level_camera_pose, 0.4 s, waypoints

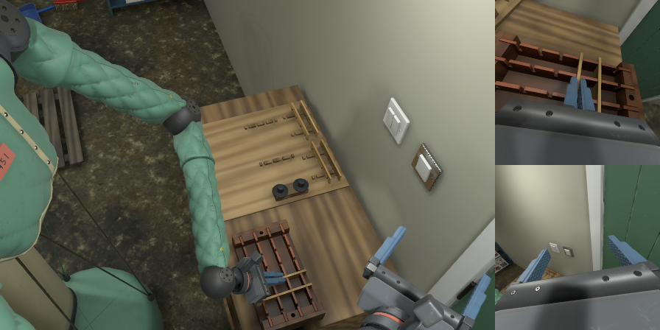R 262 594 264, 63 12 76, 77 -7 -63, 110. L 90 1227 489, 78 57 26, 32 0 -95, 4. Camera 1285, 0 81 58, 100 0 0
R566648316563512576577493437110 L523807372578557526532500405004

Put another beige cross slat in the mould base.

R566649316563512576577493437110 L523807372578557526532500405020
